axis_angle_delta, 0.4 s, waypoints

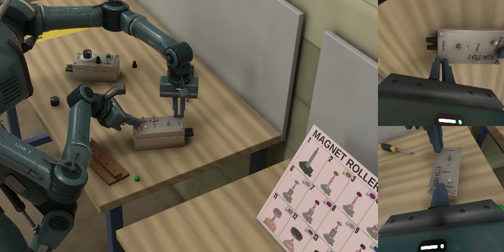R 432 80 82, 64 40 -66, 53 -85 0, 0. L 555 142 80, 0 0 -100, -100 -3 0, 7. Base. Camera 687 -1362 1247, -5 78 -63, 100 8 2

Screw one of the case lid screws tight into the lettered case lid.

right position: 0.0 -0.1 -0.9; rotation: -0.57 0.82 -0.11 1.3; gripper: 0.0
left position: 0.1 0.0 -0.1; rotation: 0.00 0.00 -1.00 51.7; gripper: 0.0
base: 0.0 0.0 0.0
